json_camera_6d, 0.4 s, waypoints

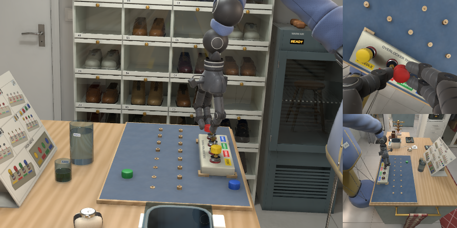R 121 33 1571, -4 96 29, -43 -28 86, 21, tips 0 -22 176, 15 20 178, -15 23 178. Camera 610, 4 -96 -29
{"arm": {"position": [0.121, 0.033, 1.571], "rotation": [-0.901, 0.087, -0.425, -0.431, -0.282, 0.857], "gripper": 0.021, "thumb": [0.000, -0.022, 0.176], "index": [0.015, 0.020, 0.178], "middle": [-0.015, 0.023, 0.178]}}

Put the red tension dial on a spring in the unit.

{"arm": {"position": [0.153, 0.036, 1.562], "rotation": [-0.856, 0.119, -0.503, -0.516, -0.265, 0.815], "gripper": 0.007, "thumb": [0.000, -0.006, 0.170], "index": [0.015, 0.008, 0.174], "middle": [-0.015, 0.008, 0.173]}}
